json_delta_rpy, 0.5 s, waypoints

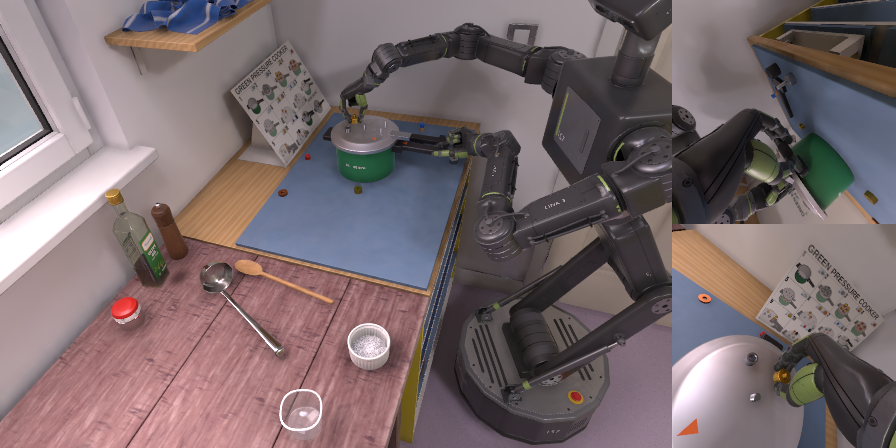R 591 -376 168, 0 0 -100, 90 -44 0, 15, tips 11 31 124, 24 58 125, 6 63 125, -10 40 60, -21 39 54. L 355 -235 115, 90 -32 -30, 40 88 26, 23, tips 15 -27 124, 24 -64 125, 6 -67 125, -10 -43 56, -22 -42 51. Base. Camera 650 896 877, 2 -74 -67, -100 4 -7

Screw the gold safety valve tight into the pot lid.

{"right": {"position": {"x": -0.7, "y": -1.8, "z": 0.6}, "rotation": {"roll": -0.1, "pitch": 0.0, "yaw": -6.9}, "grip": 0.00, "thumb": {"thumb_x": 8.7, "thumb_y": 29.0, "thumb_z": -12.0}, "index": {"index_x": -3.0, "index_y": -9.4, "index_z": -4.0}, "middle": {"middle_x": -0.7, "middle_y": -16.8, "middle_z": -7.9}, "ring": {"ring_x": -0.5, "ring_y": 1.4, "ring_z": -2.7}, "little": {"little_x": 0.0, "little_y": 1.0, "little_z": -2.0}}, "left": {"position": {"x": -0.8, "y": 0.2, "z": 0.9}, "rotation": {"roll": -0.1, "pitch": 0.0, "yaw": 0.1}, "grip": 0.08, "thumb": {"thumb_x": 0.0, "thumb_y": -11.7, "thumb_z": -3.0}, "index": {"index_x": -1.0, "index_y": 3.8, "index_z": -1.0}, "middle": {"middle_x": 0.3, "middle_y": 8.8, "middle_z": -2.8}, "ring": {"ring_x": -0.1, "ring_y": -0.3, "ring_z": -0.3}, "little": {"little_x": 0.7, "little_y": 0.8, "little_z": -0.1}}}
